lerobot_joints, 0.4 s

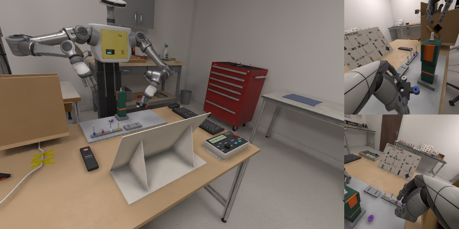R joints 30 75 -39 128 49 -58 67, 587 -304 254, 0 26 -97, 100 0 0, 18, tips 16 33 134, 25 68 135, 7 67 135, -11 43 71. L joints 39 32 -52 103 54 -55 32, 599 -2 111, -25 -32 -92, -79 61 0, 27, tips 15 -21 123, 17 -81 124, 7 -47 70, -11 -45 62. Torso joints 720. Base. Camera 1585 -525 557, -70 58 -42, 60 80 10
{"right_j1.pos": 29.8, "right_j2.pos": 75.0, "right_j3.pos": -38.6, "right_j4.pos": 128.2, "right_j5.pos": 49.4, "right_j6.pos": -58.2, "right_j7.pos": 67.4, "right_grip.pos": 18, "right_thumb_x.pos": 15.6, "right_thumb_y.pos": 32.9, "right_thumb_z.pos": 134.5, "right_index_x.pos": 25.4, "right_index_y.pos": 67.8, "right_index_z.pos": 135.3, "right_middle_x.pos": 6.6, "right_middle_y.pos": 67.5, "right_middle_z.pos": 134.9, "right_ring_x.pos": -10.8, "right_ring_y.pos": 43.4, "right_ring_z.pos": 71.2, "left_j1.pos": 39.3, "left_j2.pos": 32.4, "left_j3.pos": -51.8, "left_j4.pos": 103.0, "left_j5.pos": 53.7, "left_j6.pos": -55.1, "left_j7.pos": 32.5, "left_grip.pos": 26, "left_thumb_x.pos": 14.6, "left_thumb_y.pos": -20.5, "left_thumb_z.pos": 123.4, "left_index_x.pos": 17.0, "left_index_y.pos": -80.7, "left_index_z.pos": 124.2, "left_middle_x.pos": 6.9, "left_middle_y.pos": -46.8, "left_middle_z.pos": 69.9, "left_ring_x.pos": -10.7, "left_ring_y.pos": -44.7, "left_ring_z.pos": 62.1, "t1.pos": 720.1, "forward.pos": 0.0, "left.pos": 0.0, "turn_left.pos": 0.0}

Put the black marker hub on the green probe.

{"right_j1.pos": 29.8, "right_j2.pos": 74.9, "right_j3.pos": -38.6, "right_j4.pos": 128.2, "right_j5.pos": 49.3, "right_j6.pos": -58.2, "right_j7.pos": 67.4, "right_grip.pos": 18, "right_thumb_x.pos": 15.9, "right_thumb_y.pos": 32.6, "right_thumb_z.pos": 133.6, "right_index_x.pos": 25.4, "right_index_y.pos": 68.4, "right_index_z.pos": 135.2, "right_middle_x.pos": 6.6, "right_middle_y.pos": 68.3, "right_middle_z.pos": 134.8, "right_ring_x.pos": -10.8, "right_ring_y.pos": 43.2, "right_ring_z.pos": 71.2, "left_j1.pos": 38.0, "left_j2.pos": 27.6, "left_j3.pos": -49.1, "left_j4.pos": 117.5, "left_j5.pos": 32.8, "left_j6.pos": -72.3, "left_j7.pos": 61.5, "left_grip.pos": 12, "left_thumb_x.pos": 14.6, "left_thumb_y.pos": -29.5, "left_thumb_z.pos": 120.4, "left_index_x.pos": 18.6, "left_index_y.pos": -69.6, "left_index_z.pos": 121.3, "left_middle_x.pos": 6.9, "left_middle_y.pos": -47.8, "left_middle_z.pos": 67.9, "left_ring_x.pos": -10.7, "left_ring_y.pos": -45.5, "left_ring_z.pos": 60.8, "t1.pos": 720.1, "forward.pos": 0.0, "left.pos": 0.1, "turn_left.pos": 0.0}
